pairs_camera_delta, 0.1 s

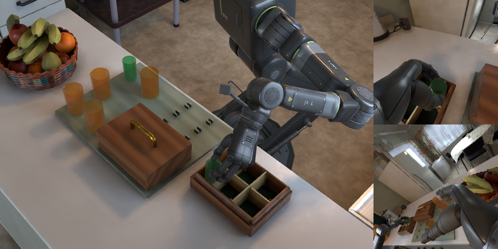R -216 -490 1453, 55 73 -40, -83 41 -38, 96, tips 15 -12 123, 21 106 124, 4 106 125, -13 107 122, -28 104 102. L 72 106 1211, -55 56 62, -2 -75 67, 35, tips 15 -20 124, 24 -70 125, 6 -70 125, -10 -43 56, -22 -42 51. Base. Camera 1039, 2 -68 -73

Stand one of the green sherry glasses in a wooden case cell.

R: position x=+0 y=+0 z=+0 rotation rx=-0.1 ry=+0.1 rz=+0.0 | L: position x=-1 y=-1 z=-1 grip=+1 thumb thumb_x=+0 thumb_y=+0 thumb_z=+0 index index_x=+0 index_y=-2 index_z=+0 middle middle_x=+0 middle_y=-1 middle_z=+0 ring ring_x=-1 ring_y=+0 ring_z=+0 little little_x=+1 little_y=+1 little_z=+1 | base forward=+0 left=+0 turn_left=+0.0
